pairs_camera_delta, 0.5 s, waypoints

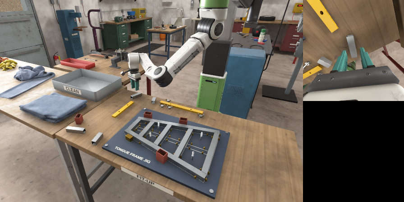R -124 -101 1329, 1 87 50, -64 -37 67, 41. Base. Camera 658, -1 -87 -50

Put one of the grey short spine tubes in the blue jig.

position x=+7 y=+48 z=+26 rotation rx=+0.0 ry=-0.4 rz=-0.3 | base forward=+0 left=+0 turn_left=+0.0
